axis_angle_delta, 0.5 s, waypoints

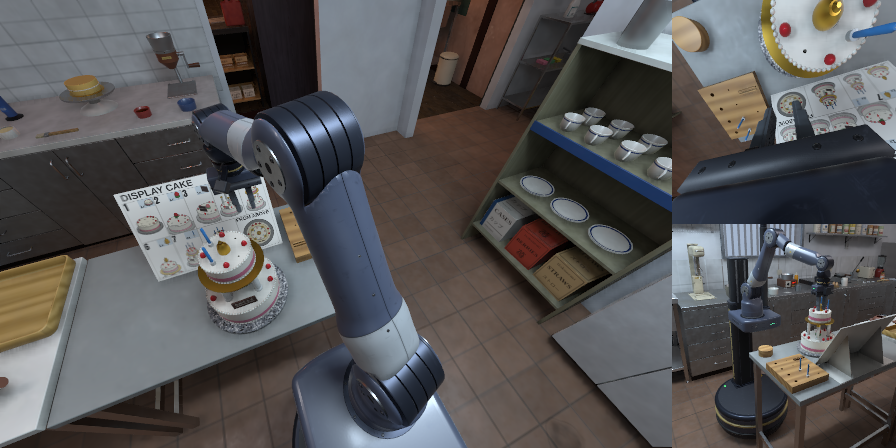R 549 167 292, 0 0 -100, 0 100 0, 26. Base. Camera 13 125 779, 60 -24 -76, -37 -93 0

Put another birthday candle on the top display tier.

position: 7.9 -14.0 -9.1; rotation: -0.74 -0.66 -0.14 0.3
base: 0.0 0.0 0.0
